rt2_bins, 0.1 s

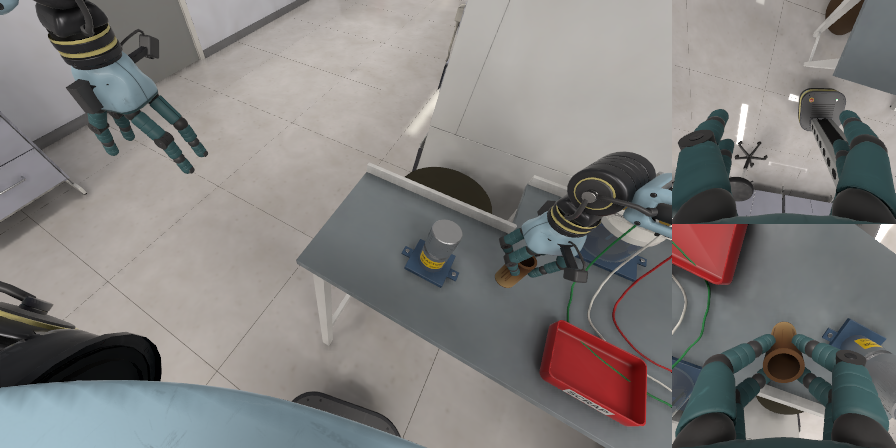R 479 -240 114, 1 -1 -100, -20 98 -1, 16, tips 19 -16 129, 19 16 129, -19 16 129, -19 -16 129. L 378 390 316, 0 0 -100, 0 -100 0, 112, tips 19 66 131, 19 -66 131, -19 -66 131, -19 66 131. Base. Camera 123 23 616, 55 17 -82, 29 -96 0

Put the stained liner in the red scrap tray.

0 117 115 131 128 128 128 254 128 129 127 128 127 127 128 127 127 128 129 127 128 128 128 128 128 128 0 128 128 128 128 128 128 128 128 128 128 128 128 128 128 128
